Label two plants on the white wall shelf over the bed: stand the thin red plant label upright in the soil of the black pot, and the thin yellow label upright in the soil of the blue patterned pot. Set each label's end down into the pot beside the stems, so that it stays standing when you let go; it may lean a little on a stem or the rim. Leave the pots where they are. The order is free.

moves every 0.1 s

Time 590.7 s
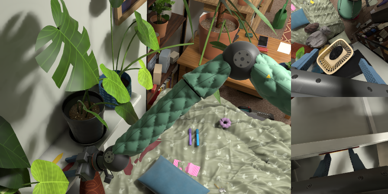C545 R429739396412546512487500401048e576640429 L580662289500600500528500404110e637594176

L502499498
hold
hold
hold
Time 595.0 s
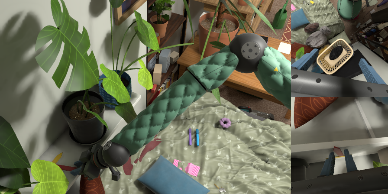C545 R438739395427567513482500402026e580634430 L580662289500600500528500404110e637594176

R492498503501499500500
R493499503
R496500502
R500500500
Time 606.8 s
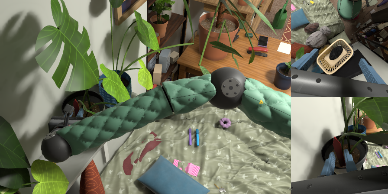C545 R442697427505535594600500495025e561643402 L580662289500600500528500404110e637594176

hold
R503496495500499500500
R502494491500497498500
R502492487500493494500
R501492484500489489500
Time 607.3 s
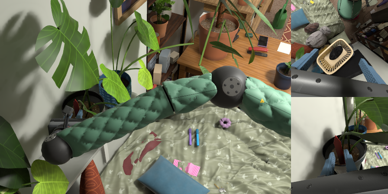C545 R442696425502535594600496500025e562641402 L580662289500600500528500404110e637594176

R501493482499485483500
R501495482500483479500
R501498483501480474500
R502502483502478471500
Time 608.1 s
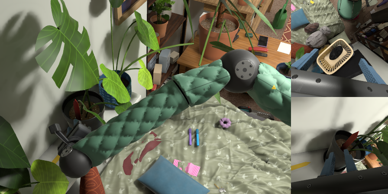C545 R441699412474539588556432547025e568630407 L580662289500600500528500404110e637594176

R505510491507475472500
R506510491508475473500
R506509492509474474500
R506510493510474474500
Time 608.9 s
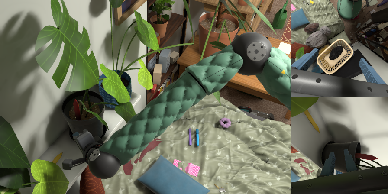C545 R444709406446546571459413526025e577625419 L580662289500600500528500404110e637594176

R505511493516473478500e500502502
R505511491517473478500e499499497
R505510489518473479500
R505511489519473480500e497505500
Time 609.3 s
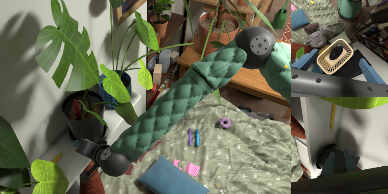C545 R445715403436549559431429484025e580623421 L580662289500600500528500404110e637594176

R504511490519473481500e497511506
R504512491520473481500e496509502
R503511491521473483500e495502494
R503511490522472484500e495508499
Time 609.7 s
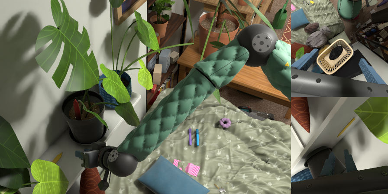C545 R446720399429552547431460440025e582623424 L580662289500600500528500404110e637594176

R504512489522473485500e495508499
R504511490521474486500e493503493
R503507491517479490500e493504494
R503504494512485493500e494512501
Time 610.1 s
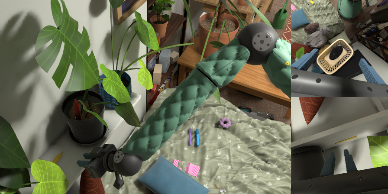C545 R447725395424554536454493412025e583623425 L580662289500600500528500404110e637594176

R503502497506493496500e493514501 L502499499
hold
hold
hold
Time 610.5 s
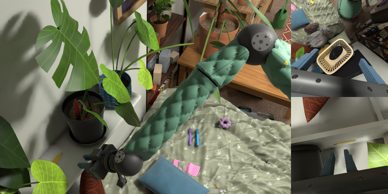C545 R447726395424555534459500409025e583625428 L580662289500600500528500404110e637594176

R494502502501498503500
R484506506503497506497
R473511512504497509500
R464511516504497511497
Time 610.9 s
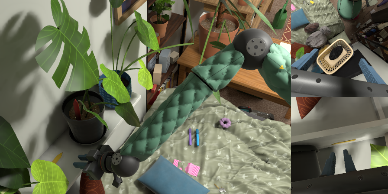C545 R440729397419548533462500408022e579630427 L581662289500600500528500404110e637594176

R461512519504498510500
R460510520503500508500
R465506518502502506500
R470504516501503504500
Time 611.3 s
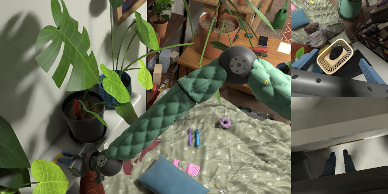C545 R423735406414538535462500407021e571641422 L580662289500600500528500404110e637594176

R479501511
R486501508500502500500
R493503504
R496504502
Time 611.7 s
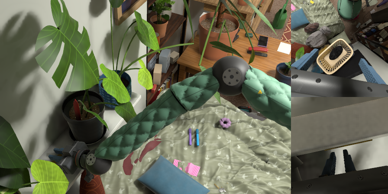C545 R416737409415537537460500409021e567646417 L581662289500600500528500404110e637594176

R499504502
R501503501
hold
hold
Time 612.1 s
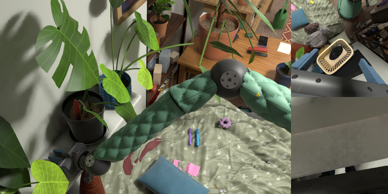C545 R415739410415537538460500409021e566647417 L580662289500600500528500404110e637594176

hold
R509497496499500499500
R516497493499499498500
R523497490499497498500
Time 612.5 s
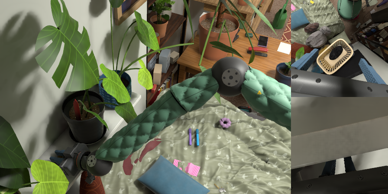C545 R418739408415538537460500408021e568645418 L580662289500600500528500404110e637594176

R526497488500496498500e505500509
R527498488499496498500e505500509
R524498489499496498500
R519498490500497498500
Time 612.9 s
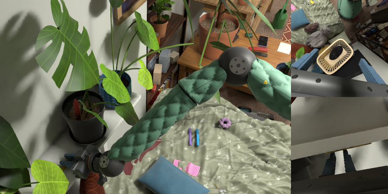C545 R428739404414541531465499406021e573642425 L581662289500600500528500404110e637594176

R514498492500498498500
R508495496500498498500
R503491499499499498514
R506484497498497496500
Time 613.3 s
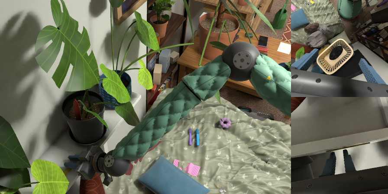C545 R431737402415544529468500405021e575639427 L580662289500600500528500404110e637595176

R512480494498494494524
R519479492498493493500
R521481490499493493503
R518486490499495495500
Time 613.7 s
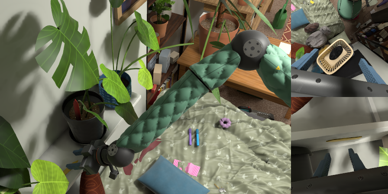C545 R437730399417552520476500403048e581630429 L581662289500600500528500404110e637594176

R512491493499497496500
R506497497
R502498498
hold
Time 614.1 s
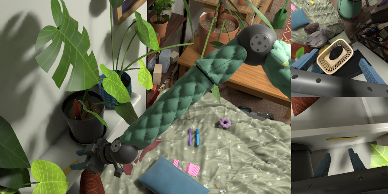C545 R440729397418555517479500402048e583627429 L580662289500600500528500404110e637595176

hold
R499500496501498503503
R494505491501496506508
R485512490502495508500
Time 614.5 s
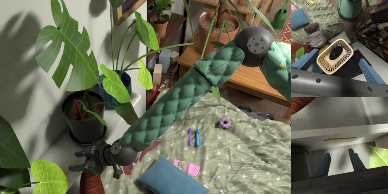C545 R438730396416552516482500402054e582630431 L581662289500600500528500404110e637594176

R478514491502494508500
R481514496501496506500
R490510500
R497505501
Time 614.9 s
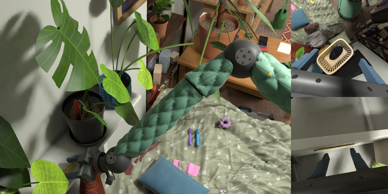C545 R430737394411545512487500401056e578641431 L580662289500600500528500404110e637595176

R501503501500500500500
R503501500
R502499499
R501499499
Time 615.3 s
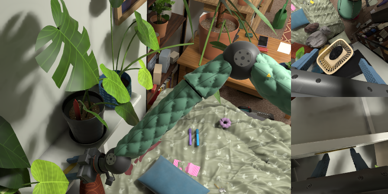C545 R430738394411545512487500401056e577642431 L581662289500600500528500404110e637594176

hold
R501499500
hold
R502497500500500500496
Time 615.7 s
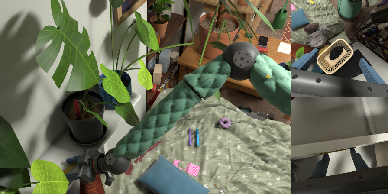C545 R430739395412545512487500401056e577642431 L580662289500600500528500404110e637595176

R503497500500501500500
R503498500500502499493
R504498502500507498500
R505498504500512497500
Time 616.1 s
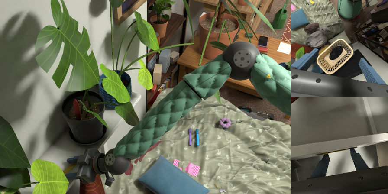C545 R430739395413546515482500402056e576641429 L581662289500600500528500404110e637595176

R506498507500515497500
R508498508499516497483e486498476
R510498511499517497500
R511500512499517497496
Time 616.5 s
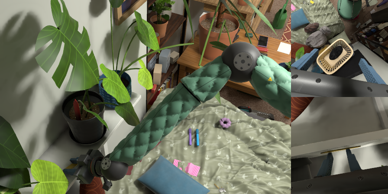C545 R433738398420550533461500408036e573637422 L580662289500600500528500404110e637594176

R511500512499516497500
R512499511499516497497
R512499511498516497500
R512499511498517497500
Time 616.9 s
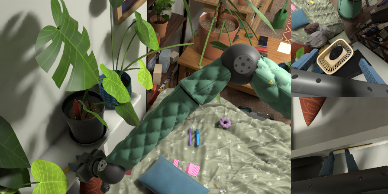C545 R437739403432554549442500419029e571634417 L580662289500600500528500404110e637594176

R513499512498517497500
R512499509498514497500
R506499501498505498500
R500499492499494498500
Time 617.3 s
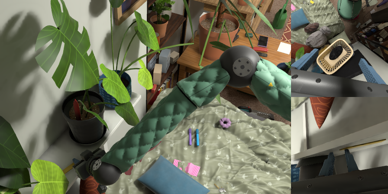C545 R440739406443558558428499430029e570634415 L580662289500600500528500404110e637594176

R497499487499488498500
R496499486499486498500e498509503
R495499485499486499500
R495499485499486499500
